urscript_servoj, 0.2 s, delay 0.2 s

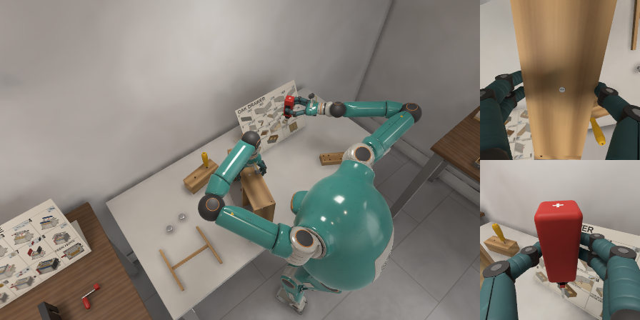R joints 118 132 -111 138 -157 12 -18, 470 -375 335, 93 26 -25, 27 -96 1, 35, tips 0 -26 144, 12 26 147, -12 26 146. L joints 113 48 -67 107 107 -97 -37, 403 41 280, 0 0 -100, 55 84 0, 88, tips 0 53 145, 12 -52 147, -12 -51 147. Torso joints 451. Base. Camera -38 657 1403, 38 -47 -80, -79 -61 -2
servoj([2.0590, 2.3001, -1.9414, 2.4016, -2.7319, 0.2118, -0.3104]) # right
rq_move(185) # right
set_thumb([0.000, -0.026, 0.144]) # right
set_index([0.012, 0.026, 0.147]) # right
set_middle([-0.012, 0.026, 0.146]) # right
servoj([1.9704, 0.8295, -1.1627, 1.8626, 1.8605, -1.7016, -0.6524]) # left
rq_move(78) # left
set_thumb([0.000, 0.053, 0.145]) # left
set_index([0.012, -0.052, 0.147]) # left
set_middle([-0.012, -0.051, 0.147]) # left
set_torso([0.451])
set_base([0.000, 0.000, 0.0000])

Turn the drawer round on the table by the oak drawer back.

servoj([2.0569, 2.3012, -1.9381, 2.4026, -2.7299, 0.2111, -0.3114]) # right
rq_move(214) # right
set_thumb([0.000, 0.016, 0.121]) # right
set_index([0.012, -0.010, 0.131]) # right
set_middle([-0.012, -0.012, 0.127]) # right
servoj([1.9842, 0.6854, -1.1222, 1.8521, 1.8455, -1.7226, -0.9647]) # left
rq_move(107) # left
set_thumb([0.000, 0.002, 0.132]) # left
set_index([0.012, -0.010, 0.139]) # left
set_middle([-0.012, -0.008, 0.139]) # left
set_base([0.000, 0.000, -0.0001])
